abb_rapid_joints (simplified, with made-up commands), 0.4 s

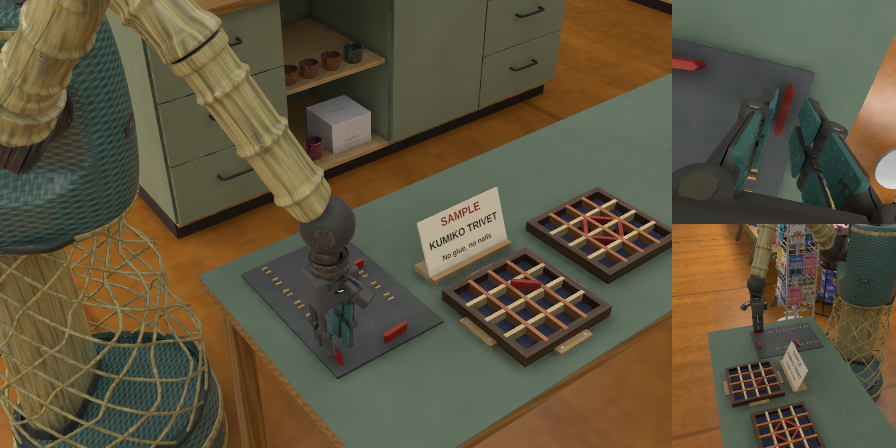R joints 145 22 -12 112 -22 -30 52, 649 -454 54, 1 0 -100, -82 -57 -1, 23. Torso joints 622. Base. Camera 747 -1398 982, -7 80 -59, 100 7 -3
MoveAbsJ [145.0,21.9,-11.5,111.8,-21.7,-30.0,51.8], v10, fine, tool0;
g_MoveTo 23.3;
Set_torso [621.6];
Set_base [0.0,0.0,0.0];

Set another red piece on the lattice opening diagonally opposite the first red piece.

MoveAbsJ [143.4,21.9,-11.5,111.8,-21.7,-28.4,51.8], v50, fine, tool0;
